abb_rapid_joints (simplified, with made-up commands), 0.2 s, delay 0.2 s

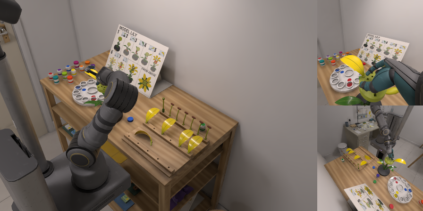R joints 51 34 99 128 104 -16 -84, 360 330 221, -18 58 -79, 95 31 2, 7, tips 18 24 105, 19 58 106, 5 29 64. Torso joints 593. Base. Camera -238 -669 1022, 54 55 -64, 71 -70 0
MoveAbsJ [50.8,34.1,99.4,128.3,104.4,-16.4,-84.4], v10, fine, tool0;
g_MoveTo 6.7;
Set_thumb [18.4,24.0,105.2];
Set_index [18.8,58.1,106.0];
Set_middle [4.7,28.7,64.1];
Set_torso [593.1];
Set_base [0.0,0.0,0.0];

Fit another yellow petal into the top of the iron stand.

MoveAbsJ [69.6,44.5,110.1,131.9,104.9,-17.7,-86.9], v400, fine, tool0;
Set_thumb [18.3,24.3,105.1];
Set_index [18.5,58.4,106.1];
Set_base [0.0,-0.2,0.0];
